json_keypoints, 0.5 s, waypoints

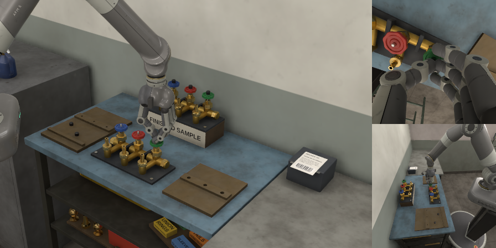R 577 85 128, 1 0 -100, 88 -48 1, 0, tips 0 -9 174, 30 5 177, 0 10 179, -30 4 177. Base. Camera 324 -1283 917, 22 85 -48, 97 -24 2
{"arm": {"points": [576.1, 85.1, 248.5, 568.4, 90.3, 128.4, 586.0, 80.7, 128.5], "thumb": [0.0, -8.5, 173.8], "index": [30.3, 5.0, 177.3], "middle": [0.0, 9.9, 178.9], "ring": [-30.3, 3.6, 177.3]}, "base": [0.0, 0.0, 0.000]}

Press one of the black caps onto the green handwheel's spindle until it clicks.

{"arm": {"points": [575.8, 84.9, 255.5, 567.5, 89.5, 135.5, 585.0, 79.9, 135.6], "thumb": [0.0, -5.3, 173.7], "index": [30.3, 4.9, 177.4], "middle": [0.0, 3.0, 177.2], "ring": [-30.3, 3.4, 177.3]}}
